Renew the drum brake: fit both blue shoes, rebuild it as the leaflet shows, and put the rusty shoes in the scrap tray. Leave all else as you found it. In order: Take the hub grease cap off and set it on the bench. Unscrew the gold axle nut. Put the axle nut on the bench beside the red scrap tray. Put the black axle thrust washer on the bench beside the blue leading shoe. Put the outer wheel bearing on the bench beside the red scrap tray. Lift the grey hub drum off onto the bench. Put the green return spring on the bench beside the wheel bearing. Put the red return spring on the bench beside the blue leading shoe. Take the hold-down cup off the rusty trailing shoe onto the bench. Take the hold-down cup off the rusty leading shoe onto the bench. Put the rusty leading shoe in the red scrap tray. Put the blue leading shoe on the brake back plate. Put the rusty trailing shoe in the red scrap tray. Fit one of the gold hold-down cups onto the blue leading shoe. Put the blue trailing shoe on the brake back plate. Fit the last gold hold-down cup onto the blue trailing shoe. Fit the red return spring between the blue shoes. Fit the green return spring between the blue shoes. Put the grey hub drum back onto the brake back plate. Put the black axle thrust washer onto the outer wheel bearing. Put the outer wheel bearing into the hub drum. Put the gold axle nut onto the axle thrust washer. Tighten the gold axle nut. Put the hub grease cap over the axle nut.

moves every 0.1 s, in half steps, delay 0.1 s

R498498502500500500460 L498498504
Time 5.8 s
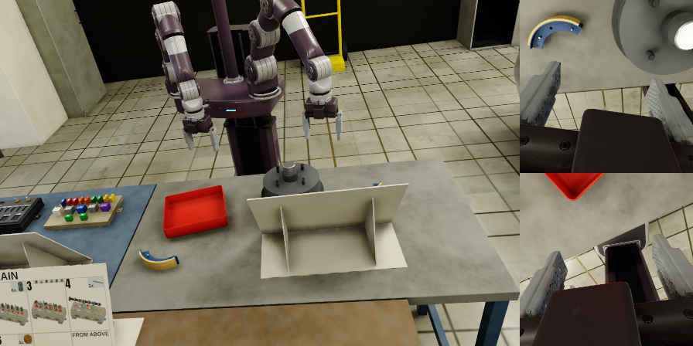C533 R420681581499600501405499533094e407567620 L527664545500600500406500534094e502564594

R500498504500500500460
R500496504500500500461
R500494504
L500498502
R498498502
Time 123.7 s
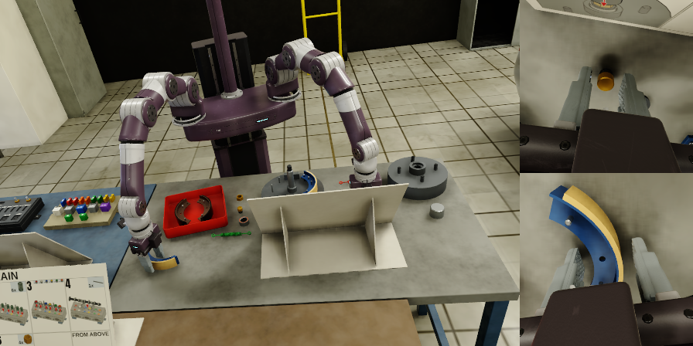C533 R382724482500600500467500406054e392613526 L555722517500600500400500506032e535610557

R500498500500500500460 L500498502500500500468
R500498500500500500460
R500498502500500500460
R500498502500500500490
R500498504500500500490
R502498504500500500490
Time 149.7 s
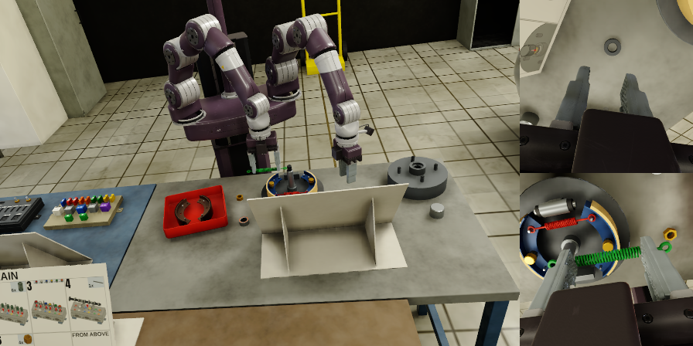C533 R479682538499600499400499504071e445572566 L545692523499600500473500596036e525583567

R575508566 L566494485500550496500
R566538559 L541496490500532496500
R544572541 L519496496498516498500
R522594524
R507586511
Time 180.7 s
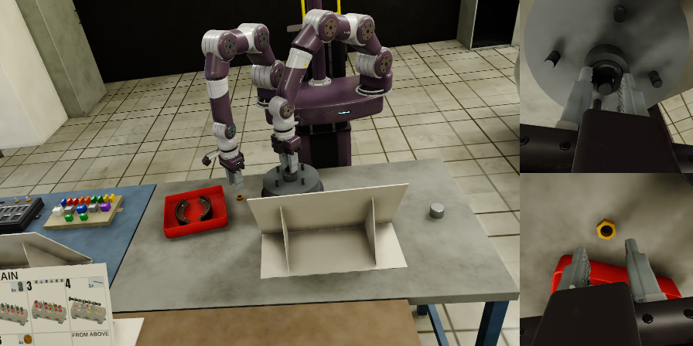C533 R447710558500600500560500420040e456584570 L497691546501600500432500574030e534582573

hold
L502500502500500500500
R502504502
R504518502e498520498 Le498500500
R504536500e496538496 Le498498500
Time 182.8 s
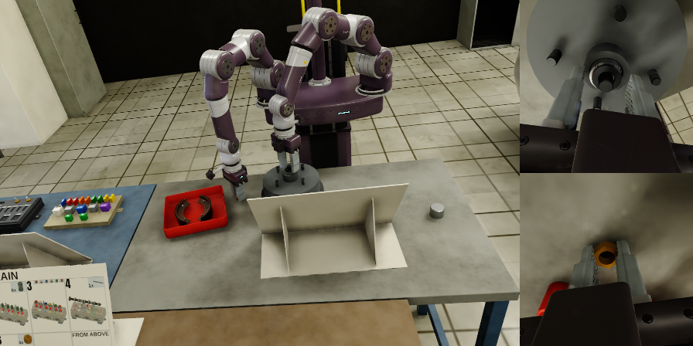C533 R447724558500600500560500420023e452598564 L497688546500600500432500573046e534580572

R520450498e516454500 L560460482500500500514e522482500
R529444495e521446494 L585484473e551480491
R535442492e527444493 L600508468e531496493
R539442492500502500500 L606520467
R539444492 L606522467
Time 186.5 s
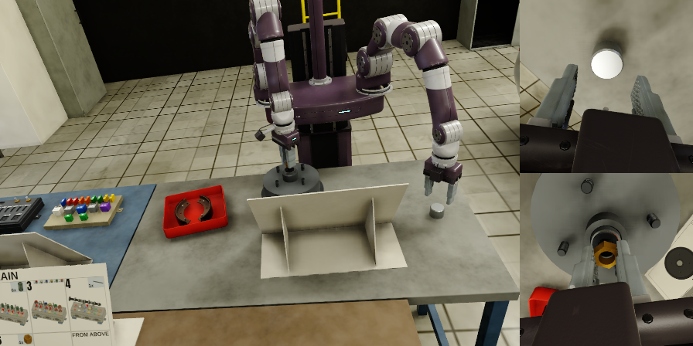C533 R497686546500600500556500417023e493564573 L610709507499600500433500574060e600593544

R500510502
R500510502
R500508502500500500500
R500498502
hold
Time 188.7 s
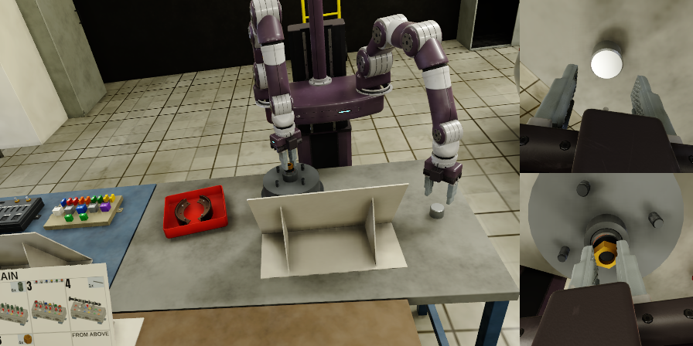C533 R497688546499600501409500458023e494566571 L610709507499600500433500574060e600594544

R498498500500606500500
R498498500500606500500
R498498500500606500500
R498498500500608500500
R498498500500608500500
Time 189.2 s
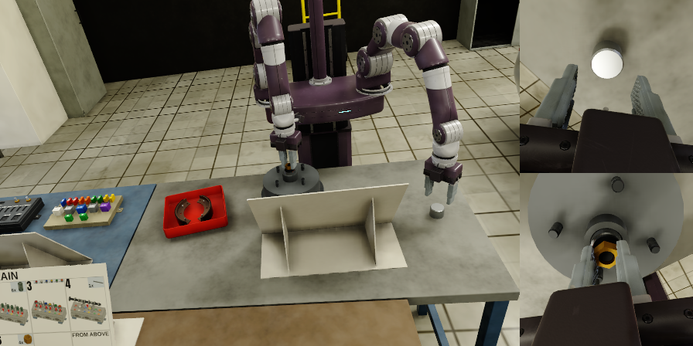C533 R497688546500600501416499554023e494566571 L610709507499600500433500574060e600594544

R498498500500606500500
R496498500500608500500
R496498500500608502500
R496498502500606502500
R496498502500606500500
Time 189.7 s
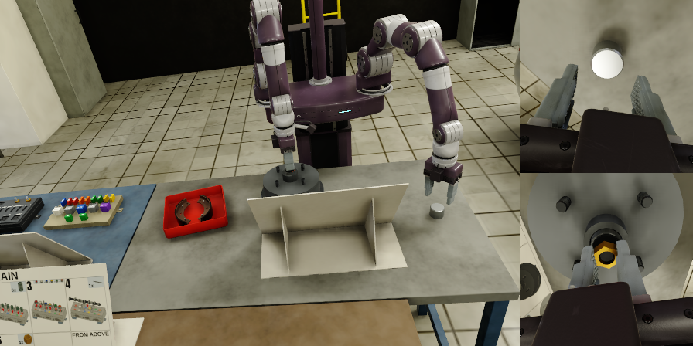C533 R497688546500600501502499600023e494566571 L610709507499600500433500574060e600594544

R496498502500606500500
R498498502500606500500
R498498502500600500510
R498498502500564500500
hold
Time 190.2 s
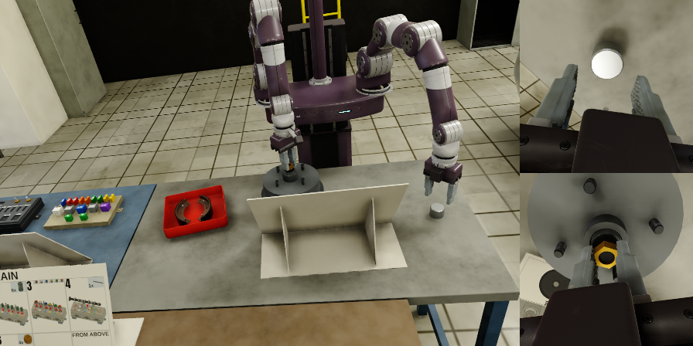C533 R497688546500600501584499554032e494566571 L610709507499600500433500574060e600593544

hold
R498500504500492500500
R498500504500454500500
R500500502500414500500
R500498502500398500500
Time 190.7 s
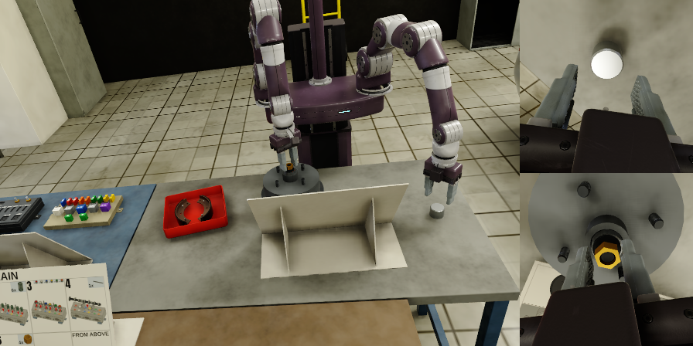C533 R497689546500600501582499558033e493566571 L610709507499600500433500574060e600593544

R500498502500394500500
R498498502500394500500
R498498502500394500500
R500498502500394500500
R500500502500392500500
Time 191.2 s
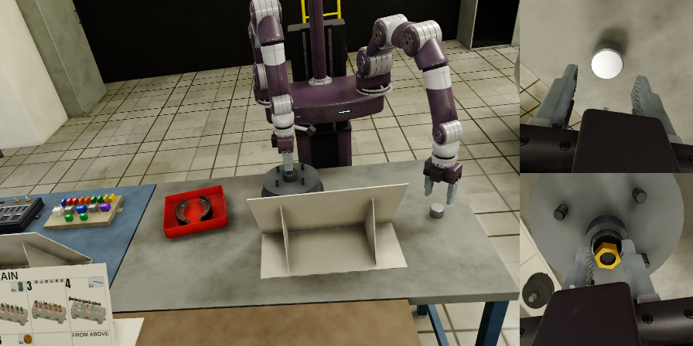C533 R497688546499600501497499600033e494566571 L610709507499600500433500574060e600593544

R500500502500392498500
R498498502500394498500
R498498502500394500500
R498500504500392500500
R500500504500394500500
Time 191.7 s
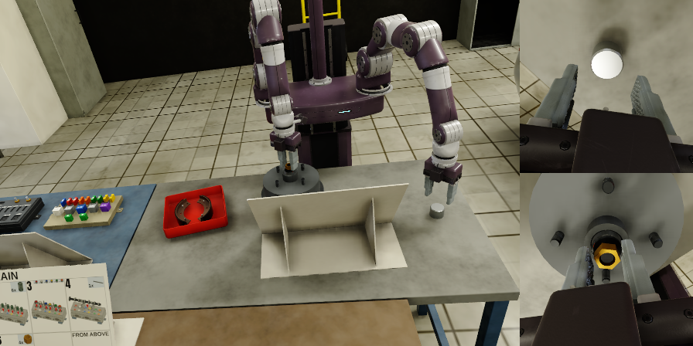C533 R497688546500600501414499551033e494566571 L610709507499600500433500574060e600593544

R500498502500394500500
R500498502500394500500
R498498502500392500500
R498498502500392500500
R500498502500394500500
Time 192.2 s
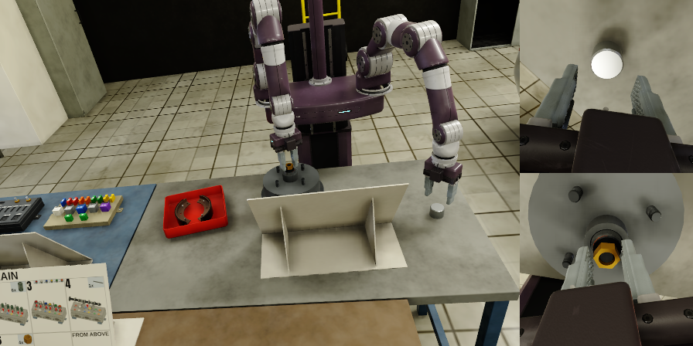C533 R497689546500600501411500454033e494566571 L610709507499600500433500574060e600593544

R500500502500394500500
R498500502500394500500
R498498502500392500500
R500498502500392500500
R500498502500394498500
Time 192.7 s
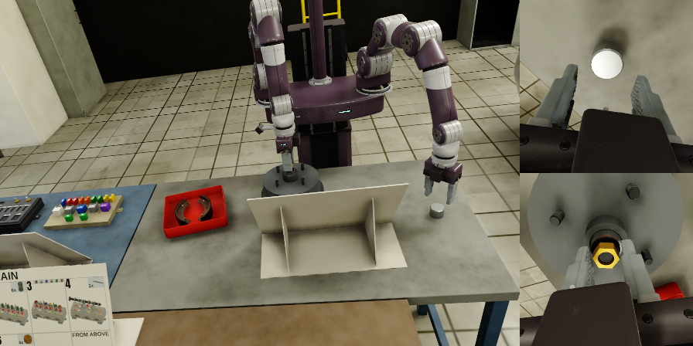C533 R497689546499600501491501400033e494566571 L610709507499600500433500574060e600593544

R498498502500394498500
R498500502498394500500
R500500502498400500500
R500498502500438500500
R498498502500478500500
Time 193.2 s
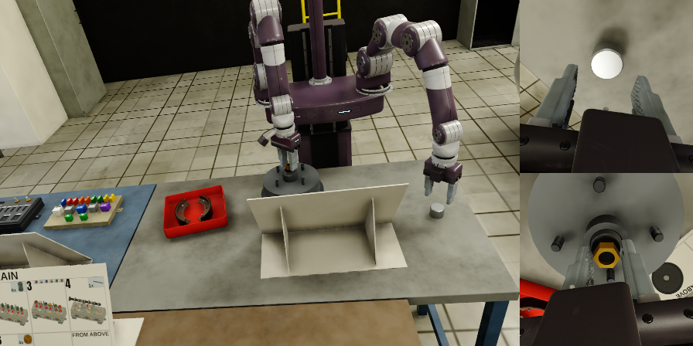C533 R497689546500600501578501438033e494566571 L610709507499600500433500574060e600593544

hold
R500498504500502500467
R500498502
R500498502500500500500
hold
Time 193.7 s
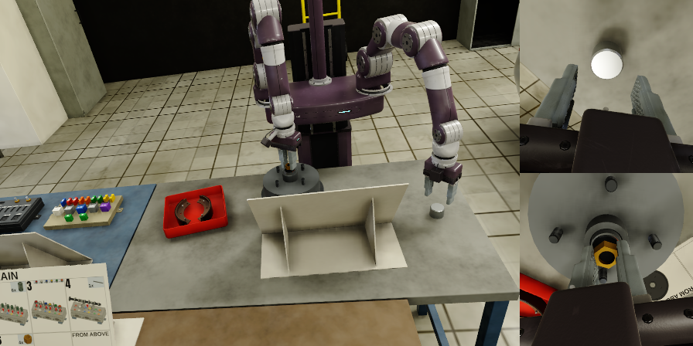C533 R497689546500600501584501446023e494566571 L610709506499600500433500574060e600593544

hold
hold
R500498502500544500500
R500498504500590500500
R500498502500606500500
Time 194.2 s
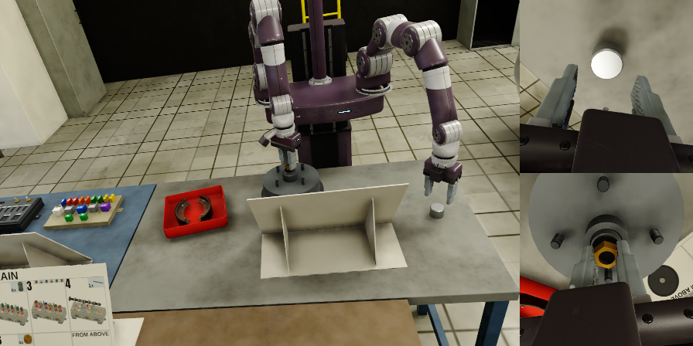C533 R497689546500600501562501421023e494566571 L610709507499600500433500574060e600593544

R500498502500606500500
R500498502500608500500
R500498502500606500500
R500498502500606500500
R500498502500606502500
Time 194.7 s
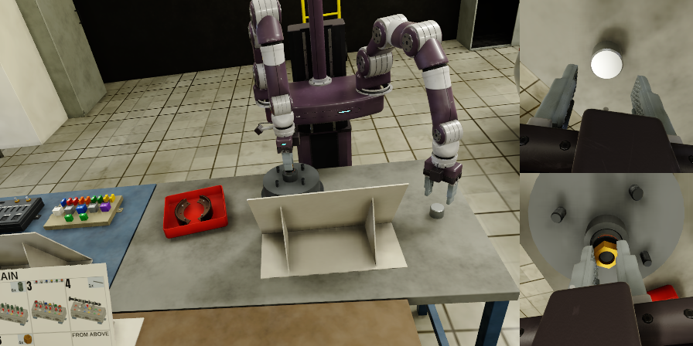C533 R497689546500600501477501403023e493566571 L610709507499600500433500574060e600593544

R500498502500608502500
R500498500500606500500
R500498500500606500500
R500498500500606500500
R498498500500608500500
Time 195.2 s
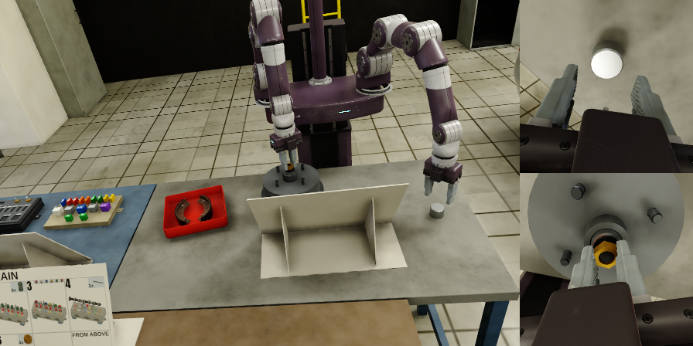C533 R497689546500600501403500477023e494566571 L610709507499600500433500574060e600593544

R498498500500608500500
R498498500500606500500
R498498500500606500500
R498498500500608502500
R498498500500608502500
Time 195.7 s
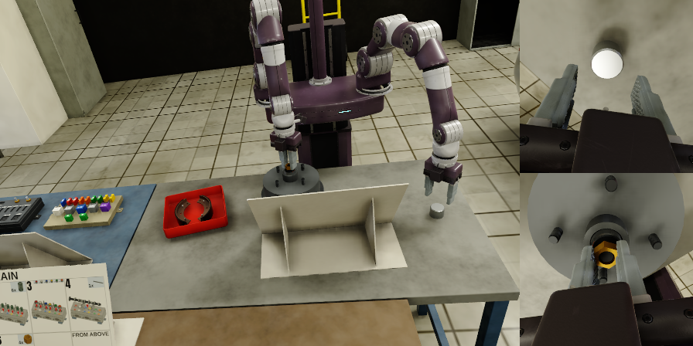C533 R497689546500600501422499563023e494566571 L610709507499600500433500574060e600594544

R496498500500606500500
R496498502500606500500
R496498502500606502500
R496498502500608500500
R496498502500608500500
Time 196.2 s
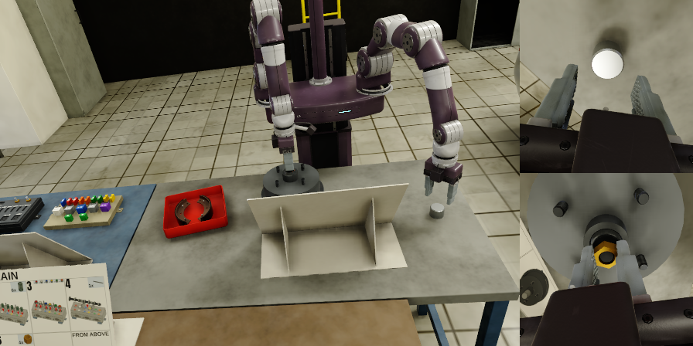C533 R497689546500600501511499599023e494567571 L610709506499600500433500574060e600594544

R496498502500606502500
R496498502500606502500
R498498502500598500500
R498498504500562500500
hold
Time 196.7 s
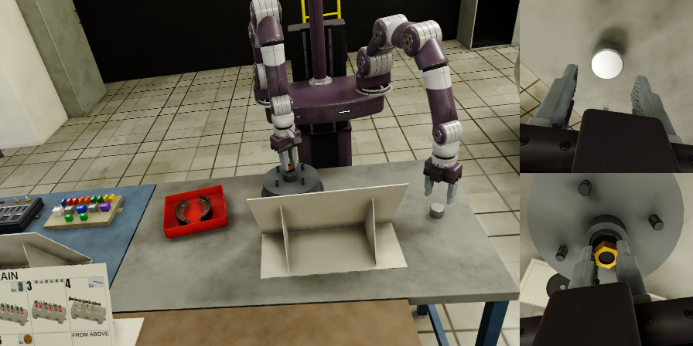C533 R497689546500600500588500547023e494566571 L610709506499600500433500574060e600593544

R498498504502504500500
hold
hold
R498498504500500500510
hold
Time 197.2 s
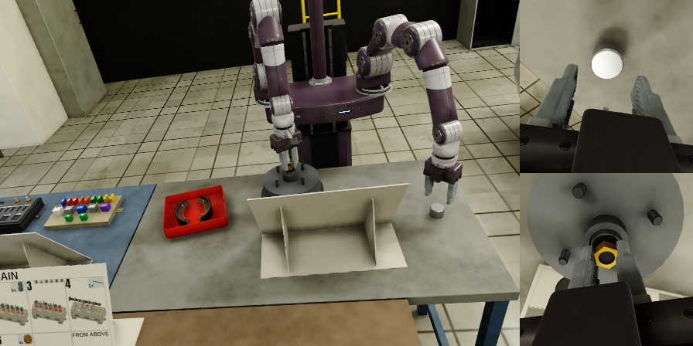C533 R497689546500600501589499545028e493566571 L610709506499600500433500574060e600593544

R498498502500492500500
R498500502500454500500
R500500502500414500500
R500498502500398500500
R498498502500394500500
